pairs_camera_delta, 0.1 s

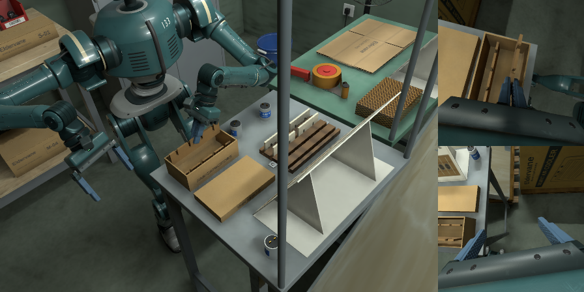R -278 91 983, 51 78 35, -57 62 -54, 110. L -75 -23 1190, -25 88 41, -67 -46 58, 5. Base. Camera 890, -11 -72 -69

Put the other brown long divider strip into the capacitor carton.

R: position x=+0 y=+0 z=+0 | L: position x=+2 y=+13 z=+12 rotation rx=-0.1 ry=-0.1 rz=+0.1 grip=-5 | base forward=+0 left=+0 turn_left=+0.0
